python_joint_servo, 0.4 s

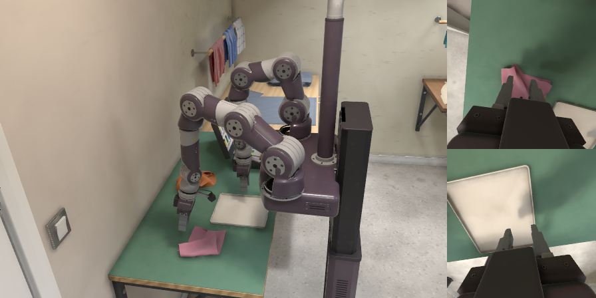R joints 4 12 80 93 9 -4 -16, 265 -207 88, -1 -1 -100, 4 -100 1, 41. L joints -17 55 11 109 61 -10 -39, 436 109 105, 19 9 -98, 11 -99 -7, 35. Torso joints 894. Base. Camera -45 1204 1040, 24 -85 -47, -97 -24 -6
right.servo_j([0.076, 0.207, 1.389, 1.617, 0.164, -0.063, -0.275])
right.gripper.move(0.041)
left.servo_j([-0.296, 0.963, 0.187, 1.911, 1.069, -0.169, -0.679])
left.gripper.move(0.035)
torso.move(0.894)
base.move(0.000, 0.000, 0.000)

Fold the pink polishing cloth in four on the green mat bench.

left.servo_j([-0.416, 1.131, -0.063, 1.996, 1.690, -0.195, -0.929])
left.gripper.move(0.032)
